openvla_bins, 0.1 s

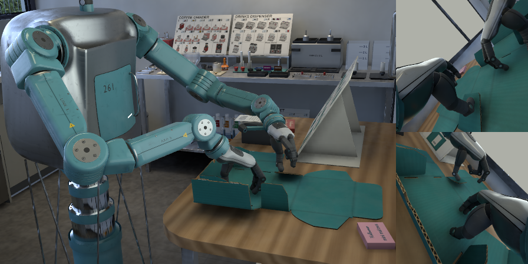R 114 150 1210, 6 91 42, 99 -9 7, 50, tips 15 14 124, 21 79 125, 4 80 125. L 244 97 1245, 17 97 -19, -21 22 95, 41, tips 17 -8 116, 15 -84 116, 6 -43 74. Base. Camera 539, -5 -95 -31

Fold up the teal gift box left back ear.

128 128 128 128 128 128 128 128 128 128 128 128 128 128 128 128 128 132 128 128 128 128 111 127 128 128 128 128 128 128 128 128 128 128 128
